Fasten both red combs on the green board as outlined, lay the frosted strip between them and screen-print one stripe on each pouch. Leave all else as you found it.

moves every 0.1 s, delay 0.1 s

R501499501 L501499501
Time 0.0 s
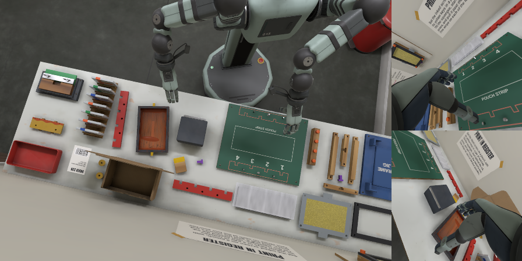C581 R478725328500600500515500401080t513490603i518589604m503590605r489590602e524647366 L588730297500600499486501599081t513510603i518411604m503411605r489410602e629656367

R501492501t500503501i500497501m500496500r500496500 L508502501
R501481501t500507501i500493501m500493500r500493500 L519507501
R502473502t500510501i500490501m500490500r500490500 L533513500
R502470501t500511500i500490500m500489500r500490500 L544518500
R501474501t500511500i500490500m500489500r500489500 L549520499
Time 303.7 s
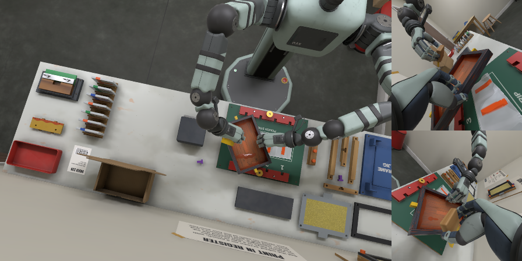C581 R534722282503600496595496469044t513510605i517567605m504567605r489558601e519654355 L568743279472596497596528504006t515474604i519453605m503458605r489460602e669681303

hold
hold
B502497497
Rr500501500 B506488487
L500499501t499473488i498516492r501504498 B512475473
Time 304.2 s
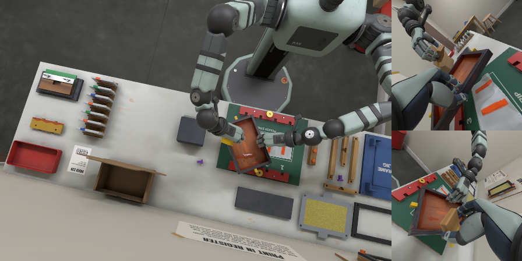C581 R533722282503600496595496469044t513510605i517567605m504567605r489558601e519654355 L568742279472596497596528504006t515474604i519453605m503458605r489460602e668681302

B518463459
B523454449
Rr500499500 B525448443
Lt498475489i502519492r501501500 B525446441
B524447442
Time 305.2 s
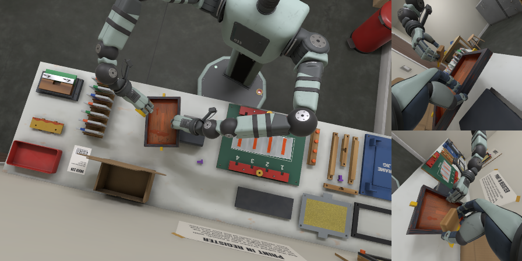C581 R447723312502600495579496439044t513510605i517567605m504567605r489558601e460654385 L479743298473596506592528471006t514474604i515454605m506457606r489460603e583681285

Rr500499500 Lr501503499
hold
hold
R496502502500500500500
Rr500501500
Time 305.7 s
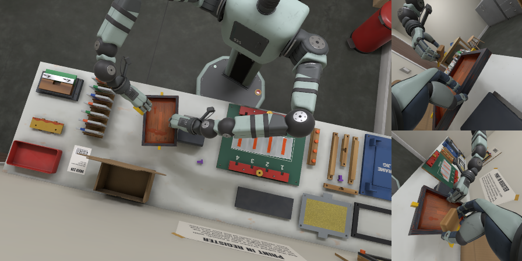C581 R448722313501600495579496438044t513510605i517567605m504567605r489558601e459654386 L479742298472596507591529471006t514474604i515454605m506457606r489460603e581681286

hold
Lm498512494
hold
Rr500499500
L500500500i502517492m500511494
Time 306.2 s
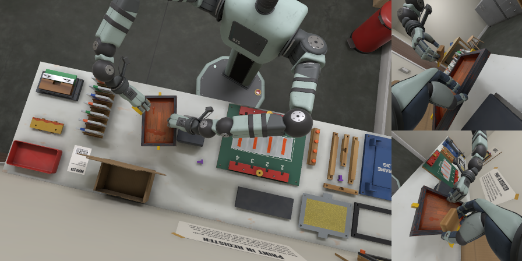C581 R447722313501600495579497438044t513510605i517567605m504567605r489559601e459654386 L478742298472596507591528470005t514474604i514454605m504457606r489461603e580681286

L498502500
L495504499m501509495r500502499
Rr500501500 L492506498i500516493m502507496
L490509497
L487512496i500516492m501510494r501504498
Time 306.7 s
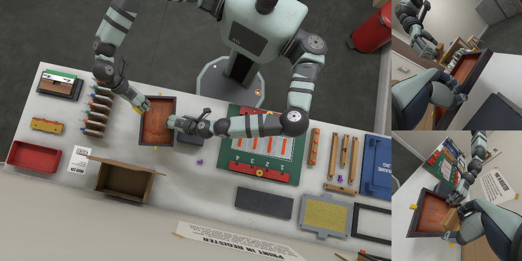C581 R446722313501600495579497438044t513510605i517567605m504567605r489558601e458654386 L475745297473596507591528470006t514474604i516453605m503457606r489460603e578683286

L485514496i503520490r501503498
Rr500499500 L483515495i501520490m503508495
L483516495i497513494
L484515496
L486513496i499515493m502510495
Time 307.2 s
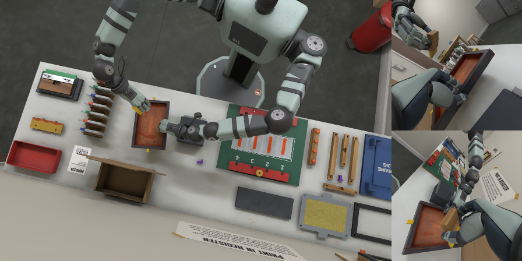C581 R446722313501600495579497438044t513510605i517567605m504567605r489558601e459654386 L466753294473596507591528470006t514474604i517454605m502457606r489459603e568690289

Rr500501500 L490512497t498475490i500517492m501510494r502505498
L495511499t498476490i502520491m501511494
L498510499
L501509499t497474489i498513494m503508495
Rr500499500 L502507500
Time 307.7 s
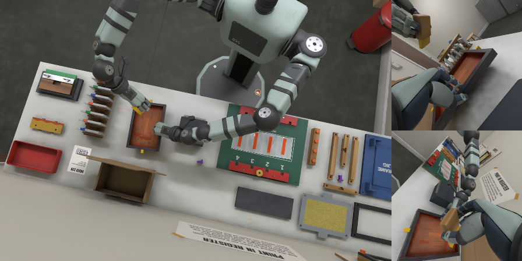C581 R446722313501600495579496438044t513510605i517567605m504567605r489558601e459654386 L460761293473596507591528471006t514474604i518455605m501458606r490459604e561696292

L502503501
L501500501i498511495m501510495r501506497
hold
Rr500501500
hold
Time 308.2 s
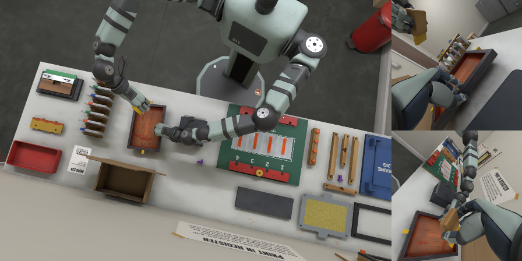C581 R446722313501600495579496438044t513510605i517567605m504567605r489558601e459654386 L460763293473596507591528471006t514474604i520454605m501457606r489459604e561698293

hold
L502499501500499500500
Rr500499500 L502501501500498500500
L501503500500496500500
L501504501501496501500
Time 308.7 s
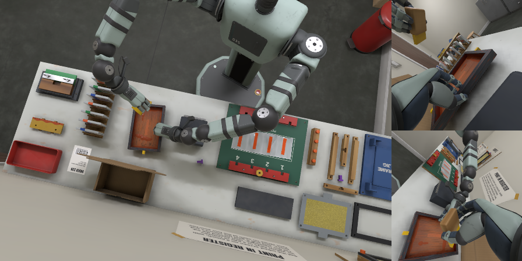C581 R446722313501600495579496438044t513510605i517567605m504567605r489558601e459654386 L460764293473596506592528473006t514474604i519454605m501457606r489459603e561698293

L501504501500496501500
Rr500501500 L501503501500496500500t498474489i497513495m503509495
L501503501500497500500
L501504501i498514494
L502504501i500516492m502510494r501505497
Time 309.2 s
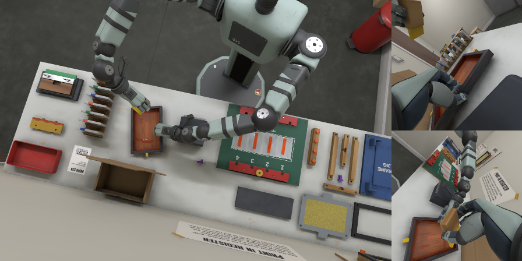C581 R446722313501600495579496438044t513510605i517567605m504567605r489558601e459654386 L460766293473596505594528479006t514473604i517453606m503457606r489460603e561699292

Rr500499500 L502504501
L502504501i498515493m500511493
L501503500i496508497m498512493r501506497
L501503500
Rr500501500 L502504501i497511495m499511493
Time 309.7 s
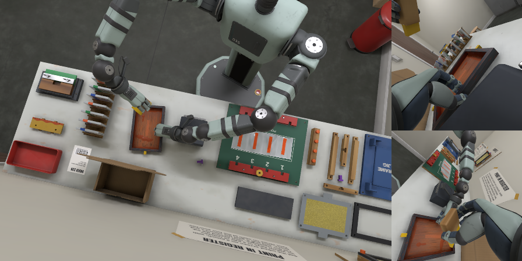C581 R446722313501600495579496438044t513510605i517567605m504567605r489558601e459654386 L460769293472596505594528479006t514474604i519454605m504457606r489459603e560701293

L502505500t499474489i498513494m502510494
L502499500
Li499514494m499512493
Rr500499500 Li497512494m497513492r502505497
Li497511495
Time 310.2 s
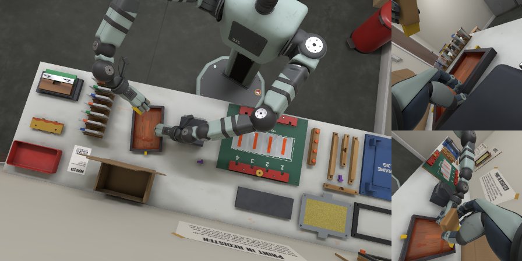C581 R446722313501600495579496438044t513510605i517567605m504567605r489559601e458654386 L460769293473596505594528479006t515474604i520454605m506457606r488459603e560701293

hold
Li499513494m499512493r502506497
Rr500501500 Lt499487496i499507497m499506497r501503499
Lt499500500i499500500m501500500r499500500
Lt500501500i499500500m500499500r499499500
Li499500500
Rr500499500 Lt499501500i500499500m500499500r500499500
Lr500498500
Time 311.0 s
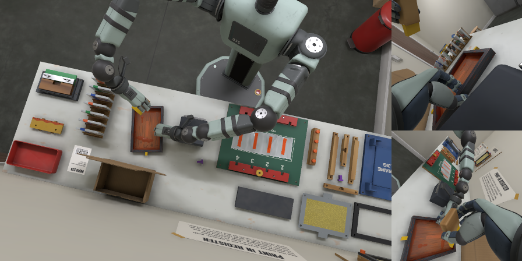C581 R446722313501600495579496438044t513510605i517567605m504567605r489558601e459654386 L460769293472596505594528479010t515475604i518452606m505455606r488458603e560701293

Lt499505500i500495499m501495499r501495500
Lt498509500i500490499m500487498r500490500
Rr500501500 Li499491500m499488499r500488499
Lt497508500i499495500m498493500r501492499
Li499500500r501494499
Lt497506501i500501500
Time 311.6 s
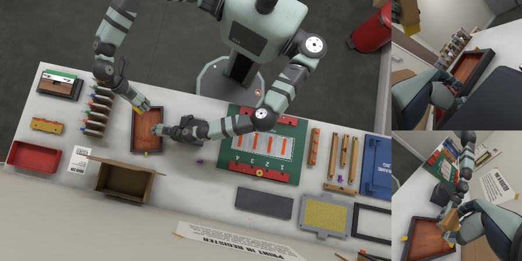C581 R446722313501600495579496438044t513510605i517567605m504567605r489558601e458654386 L460769293472596505594528479025t514480604i518442605m504443605r489446602e560701293

Rr500499500 L500494501
L497484501
L498474506t500499500
L504469513t501495500
Rr500501500 L512466522t501494500
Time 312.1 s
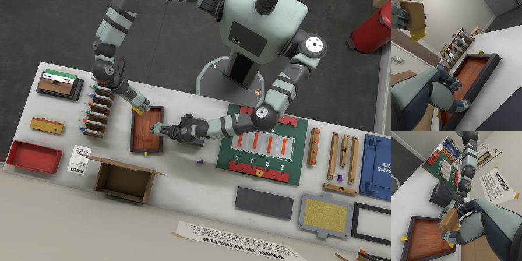C581 R446722313501600496579496438044t513510605i517567605m504567605r489558601e459654386 L459763294472596505594528479030t511486605i518443605m504443605r490443602e560697293

L521464532t501495500
L527463537e521471493
L528462539501500500500e522472495
Rr500499500 L517471519e512481499
L495486484e498497502
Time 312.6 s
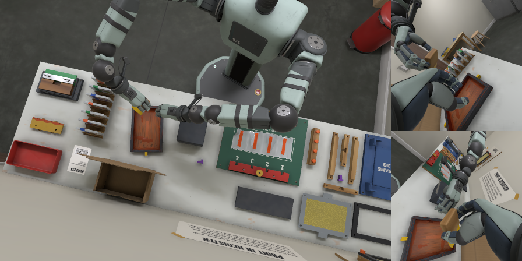C581 R447722313501600495579496438044t513510605i517567605m504567605r489559601e459654386 L469744311472596505594529479024t512479605i518443605m504443605r490443602e571681289

L480497461e487509504
L478501459e483513505
Rr500501500 L483500469499500500500
L489499480
L495498489
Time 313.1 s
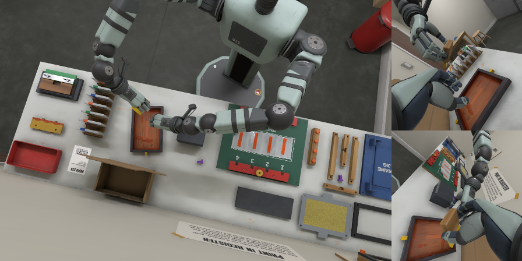C581 R446722312501600496579496438044t513510605i517567605m504567605r489558601e458654386 L462740296473596505594528479023t512479605i518443605m504443605r490443602e566682291

L499499496
Rr500499500
hold
hold
B500500502
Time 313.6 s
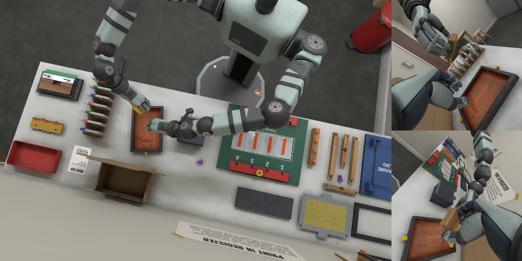C581 R446722313501600495579497438044t513510605i517567605m504567605r489558601e459654386 L460740293472596505594528479023t512479605i518443605m504443605r490443602e564683292

Rr500501500 B500501509
B500502519
B501503530
B501504539
Rr500499500 B501505547
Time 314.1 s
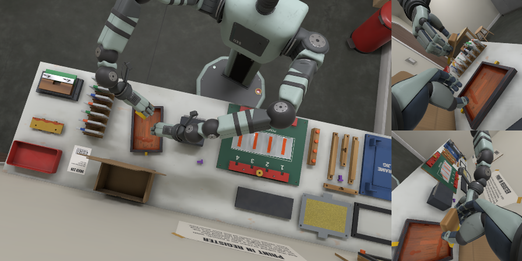C581 R452722306501600495582496443044t513510605i517567605m504567605r489558601e460654380 L466740287472596503595528484023t512479605i518443605m504443605r490443602e571683292

B501506555
B501507562
B501508568
Ri500482496r500501500 B501508573
B501508577
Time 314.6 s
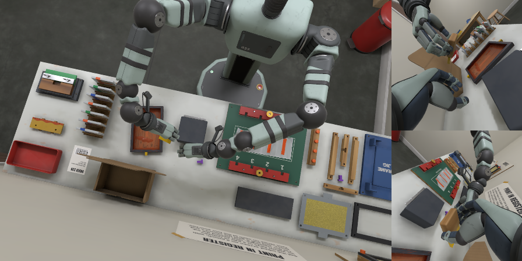C581 R477722281502600496592496462044t513510605i517567605m504567605r489558601e469654355 L495740266472596497596528505023t512479605i518443605m504443605r490443602e596683293

B500508579
B500508579
B501509579
Rr500499500 B501509578
B501508575
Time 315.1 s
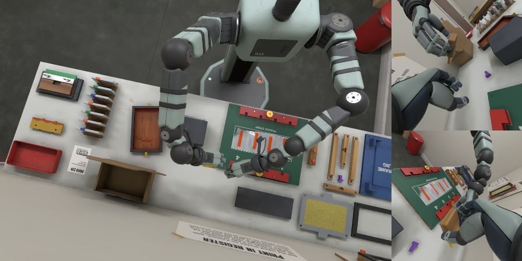C581 R519722258503600497600496491044t513510605i517567605m504567605r489559601e490654326 L541740248474596489590528533023t512479605i518443605m504443605r490443602e629683304

B501507570
B501507565
Rr500501500 B501506558
B501505551
B501504543
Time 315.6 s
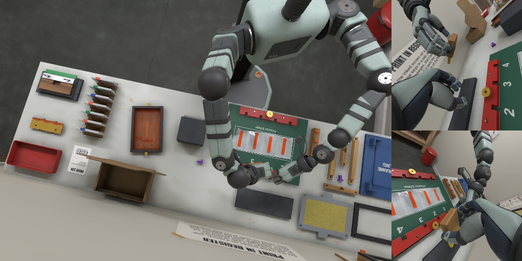C581 R560722248504600498599497517044t513510605i517567605m504567605r489558601e514654306 L584740244478596483578528555023t512479605i518443605m504443605r490443602e655683321

B500504534
Rr500499500 B500503524
B500502514
hold
hold
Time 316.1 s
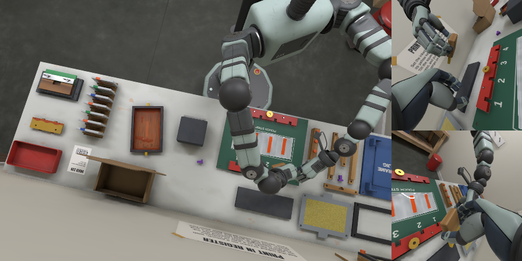C581 R579722247504600498596497528044t513510605i517567605m504567605r489558601e526654300 L603740247480596480571528564023t512479605i518443605m504443605r490443602e664683331

R492502502499508500500r500501500 B500500500
R485505503497516501500
R478508504496524502500
R473510504495529502500
R470511503494531502500t502534490i500481496r500498500
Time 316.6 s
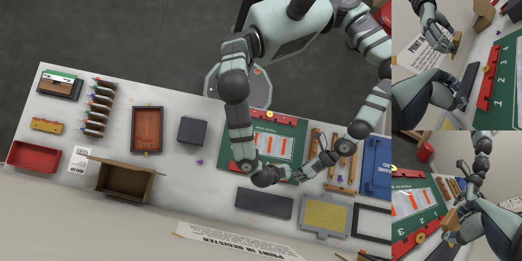C581 R574725247502600494600498507044t513510605i517567605m504567605r489559602e524648305 L603740247480596480571528564023t512479605i518443605m504443605r490443602e664683331

R469511502494532502500t503538488i500479495m500485496
R469511502495532502500t504542485i500477494m500484495
R470512502495532503500t504544484i500475493m500483495r500503501
R471511502495532503500t504543484
R471511502495532504500t503540486i500477494m501484495
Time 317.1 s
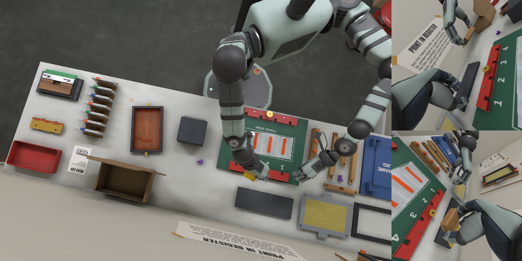C581 R556732248493599486586499449043t513511604i517567605m503567605r489557602e521639317 L603740247480596480571528564023t512479605i518443605m504443605r490443602e664683331

R470511502496532504500t502533491i500482496m501487496r500501500
R470511502496532505500r500499499
R471511501497532506500t502532492m500487497
R471512501498532506500t503536489i499480495m500486496
R471511501498532505500t503540487i499477495m500484496r500498500
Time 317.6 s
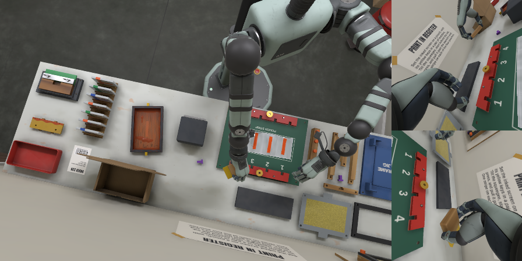C581 R539738248477597488541499409044t513511605i517567605m504567605r489558601e530636318 L603740247480596480571528564023t512479605i518443605m504443605r490443602e664683331

R471511501499532505500t503539488i500478495m500485496
R470511500500532506500t502534490i500481496m500486496r500500501
R470512500500533506500t503537488i500478495m500485496r500503501
R470511500501533505500t502534490i500481496m500486496
R470511500502532505500t503537488i501478495m501485496
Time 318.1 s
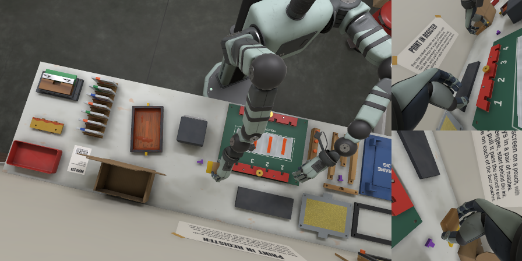C581 R522745248466594506481499402044t513511604i516567605m503567605r489557602e546643310 L603740247480596480571528564023t512479605i518443605m504443605r490443602e664683331

R469511500503532505500t503536489i501479496r500501500
R469512500503532504500t502531492i500482497m501487497
R468512500504532504500m500487497r500499499
R468511500504532504500r500498499
R470511500503531504500
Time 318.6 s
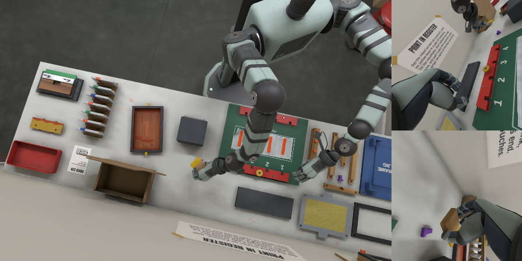C581 R505752248470590532428501431044t513511604i516567605m504567605r489559602e549657297 L603740247480596480571528564023t512479605i518443605m504443605r490443602e664683331

R471511501503528504500
R476511502503522503500
R481512502502516502500
R487513503501508501500r500501501
R492512503500502501500
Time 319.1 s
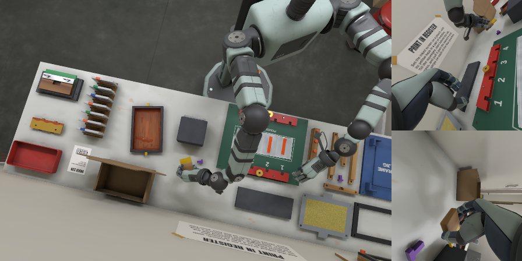C581 R491759248485586548404499472044t513511604i516567605m504567605r489557601e544677287 L603740246480596480571528564023t512479605i518443605m504443605r490443602e665683331

R497507503
R500501502r500502500
hold
hold
Rr500498500
hold
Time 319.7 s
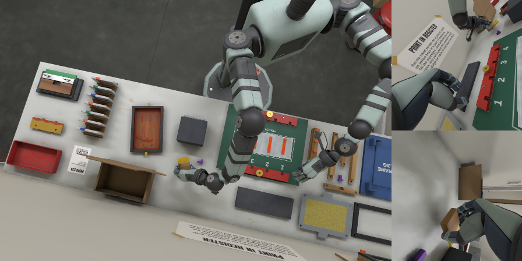C581 R489763249485586549404499473044t513511604i516567605m504567605r489559602e543680286 L603740247480596480571528564023t512479605i518443605m504443605r490443602e665683331

hold
R500500502500501500500r500501500
R499501503r500503500
R498502503500501500500
R498503503500501500500t501531492r500499500
R498503504500501500500r501496499
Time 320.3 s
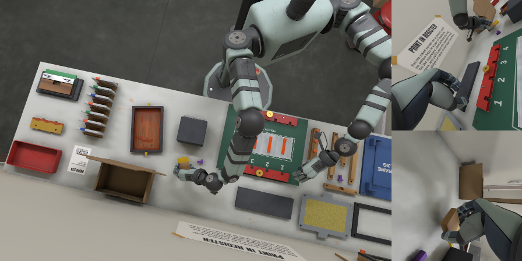C581 R488764249486586549403499475044t513511604i516567605m504567605r489560602e543681286 L603740247480596480571528564023t512479605i518443605m504443605r490443602e665683331

R498502504500501500500
R498502503r501500500
R499502503499501500500r500503501
R499503503
R500503502500501500500r499501500
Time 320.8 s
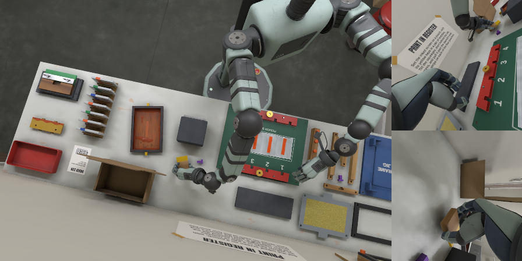C581 R487766250487586549403499476044t513511604i516567605m504567606r490558602e541682286 L603740247480596480571528564023t512479605i518443605m504443605r490443602e665683331

R501504501r500499500
R501504501
R500504502
R500503502r500501500
R500503502
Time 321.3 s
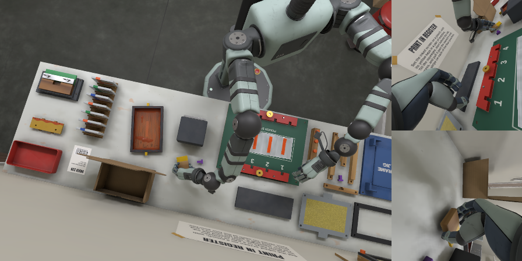C581 R487769250487586549403499477044t513511604i516567605m504567606r490558602e541685285 L603740247480596480571528564023t512479605i518443605m504443605r490443602e665683331

R501504502
R501504501
R500503501r500499500
R500498502t503535490i501479496m500485496r500498500
hold
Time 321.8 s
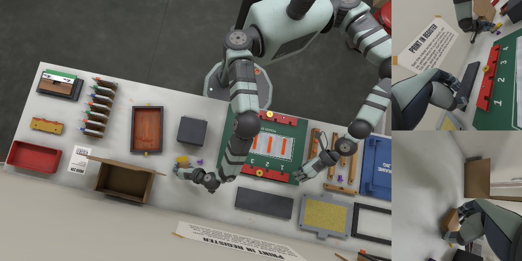C581 R487770250487586549403498477044t512511604i516567605m504567606r490558602e541686285 L604740247480596480571528564023t512479605i518443605m504443605r490443602e665683331

R500499501r500501500
Rr500503501
R501499502
Rr500499500
Rt501519497i500489498m500492498r500499500
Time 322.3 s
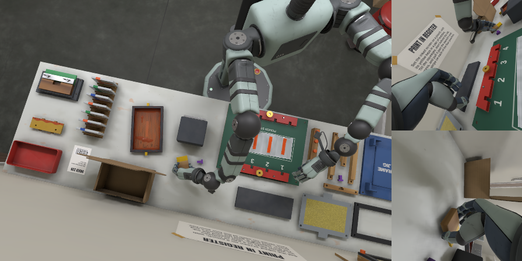C581 R487770250487586549403499477044t513511604i517567605m503567606r490559602e541686285 L603740247480596480571528564023t512479605i518443605m504443605r490443602e665683331

Rt499500500i500499500m500499500
Rt500499500i500501500m500501500r500501500
hold
Rt500501500i500501500m500501500r500502500
Rt500500499i500502500m500501500r500502500
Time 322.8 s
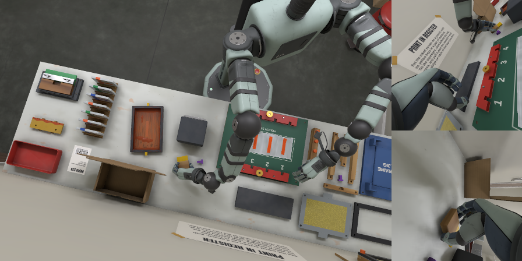C581 R487770250487586549403499477048t513508605i516569605m503569606r490559602e541686285 L603740247480596480571528564023t512479605i518443605m504443605r490443602e665683331

Rt500496499i500506500m500505500r500506500
Rt500492500i501510500m500508500r500512500
Rt500492500i501513499m500509499r500514500
Rt500496501i501507500m500505500r500512500
Ri501501500m500501500
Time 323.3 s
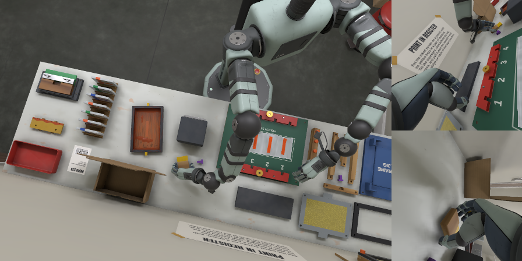C581 R487770250487586549403499477066t513500604i517581605m503577605r490573602e541686285 L603740247480596480571528564023t512479605i518443605m504443605r490443602e665683331

Rt500501500i500497500
R502493502i500496500
R505482504t500501500
R509474508
R515472512
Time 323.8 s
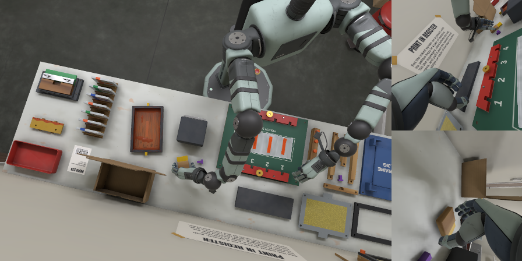C581 R488765251487586549403499477064t512501604i517578605m503577605r490577602e541683285 L603740246480596480571528564023t512479605i518443605m504443605r490443602e665683331

R523471518
R532469524
R538468529
R540467531
R537467526
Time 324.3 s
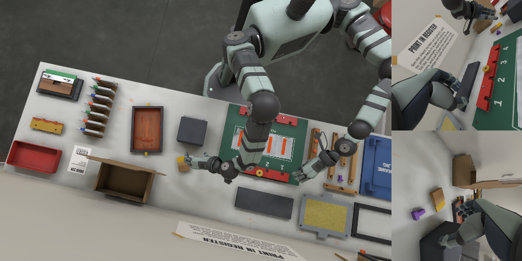C581 R504749263487586549403499477063t512501605i517578605m503577605r490577602e548663294 L603740247480596480571528564023t512479605i518443605m504443605r490443602e665683331

R530467516
R512474497
R487487472
R468498458
R459502459
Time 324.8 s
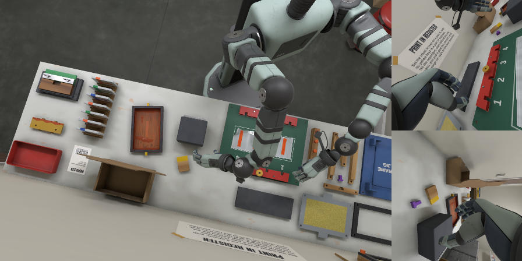C581 R509737260488586549403499477063t512501605i517578605m503577605r490577602e554655300 L604740247480596480571528564023t512479605i518443605m504443605r490443602e664683331

R457504481
R457506513
R461507533
R468506535
R477505526
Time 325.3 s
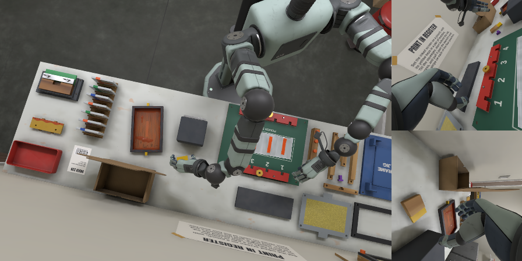C581 R487741260488586549403499477063t512501605i517578605m503577605r490577602e543660295 L603740247480596480571528564023t512479605i518443605m504443605r490443602e665683331

R485504517
R492503510
hold
hold
hold
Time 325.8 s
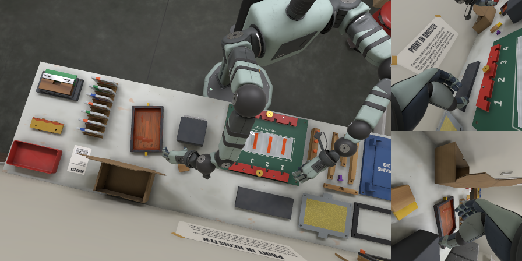C581 R480743266487586549403499477063t512501605i517578605m503577605r490577602e537657297 L603740247480596480571528564023t512479605i518443605m504443605r490443602e664683331

hold
R500499501
hold
hold
hold
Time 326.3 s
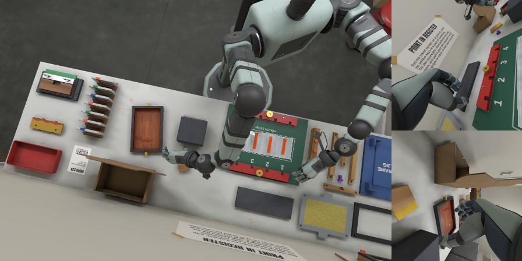C581 R480743266487586549403499477063t512501605i517578605m503577605r490577602e537657297 L603740247480596480571528564023t512479605i518443605m504443605r490443602e665683331

hold
hold
hold
hold
hold
